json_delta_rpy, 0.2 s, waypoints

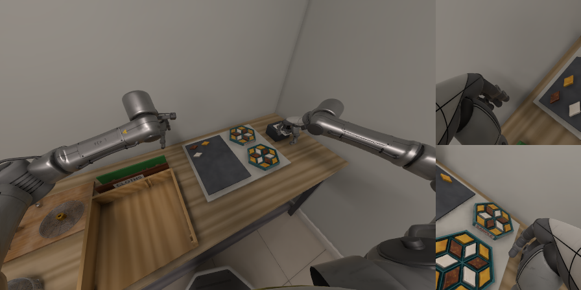R 622 -445 174, 0 0 -100, 96 27 0, 41, tips 12 11 130, 16 91 132, 7 47 80, -10 43 71. L 661 125 239, 0 0 -100, -100 0 0, 104, tips 9 10 133, 25 -112 135, 6 -113 135, -11 -113 131. Camera 137 -16 657, 71 -13 -69, -17 -98 0

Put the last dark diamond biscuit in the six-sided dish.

{"done": true}
